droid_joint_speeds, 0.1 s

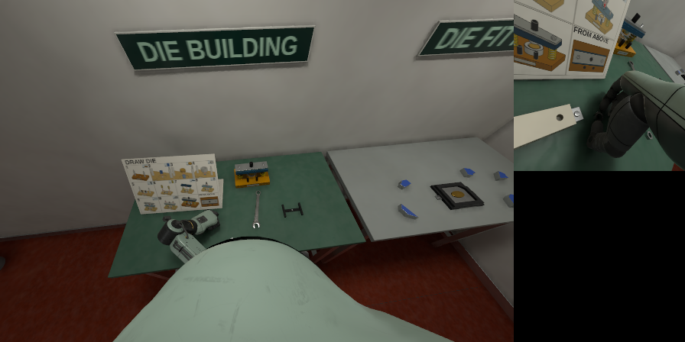R joints -47 0 104 -38 -104 85, 436 198 -3, 0 0 -100, 67 -75 0, 13, tips 22 33 129, 23 79 130, 8 52 90, -14 49 80. Torso joints 723. Base. Head -6 52. Camera 104 -8 846, 61 -6 -79, -10 -99 0

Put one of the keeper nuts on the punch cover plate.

[0.00, 0.00, 0.00, 0.00, 0.00, 0.00, 0.90, -0.001, 0.021, 0.000, 0.001, -0.014, 0.007, 0.000, 0.000, 0.000, 0.000, 0.000, 0.000, 0.000, 0.000, 0.000, 0.00, 0.00, 0.00]
